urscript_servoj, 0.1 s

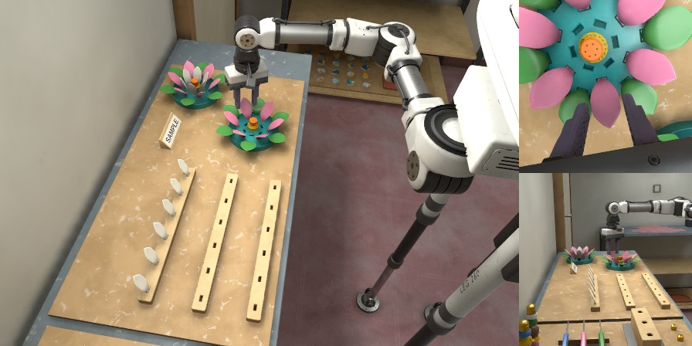R joints 81 97 -89 92 96 -90 70, 689 -314 879, 0 0 -100, 86 51 0, 40. Torso joints 573. Base. Camera 534 580 1652, 7 -63 -77, -99 -16 4
servoj([1.4200, 1.6876, -1.5587, 1.6138, 1.6827, -1.5765, 1.2273])
rq_move(162)
set_torso([0.573])
set_base([0.000, 0.000, 0.0000])

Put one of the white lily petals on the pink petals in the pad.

servoj([1.4020, 1.7250, -1.5352, 1.6062, 1.7208, -1.5992, 1.2110])
set_base([0.000, 0.000, 0.0001])
